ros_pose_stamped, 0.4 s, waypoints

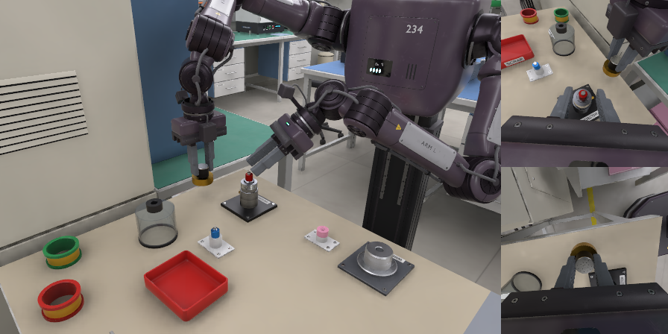R 552 -251 71, 0 1 -100, -98 22 0, 28. L 513 -127 103, 61 -49 -63, -62 -78 0, 38. Base. Camera 1053 309 437, -69 -57 -44, -64 77 1
right_pose: {position: {x: 0.5522, y: -0.2505, z: 0.0714}, orientation: {x: -0.626, y: 0.780, z: 0.002, w: 0.001}}
right_gripper: {position: 0.0278}
left_pose: {position: {x: 0.5129, y: -0.1266, z: 0.1027}, orientation: {x: 0.852, y: -0.298, z: 0.406, w: 0.144}}
left_gripper: {position: 0.0378}
base: {forward: 0.0000, left: 0.0000, turn_left: 0.000}

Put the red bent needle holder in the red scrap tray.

right_pose: {position: {x: 0.5523, y: -0.2505, z: 0.0717}, orientation: {x: -0.626, y: 0.780, z: 0.003, w: 0.001}}
right_gripper: {position: 0.0148}
left_pose: {position: {x: 0.5212, y: -0.1331, z: 0.0859}, orientation: {x: 0.850, y: -0.300, z: 0.410, w: 0.141}}
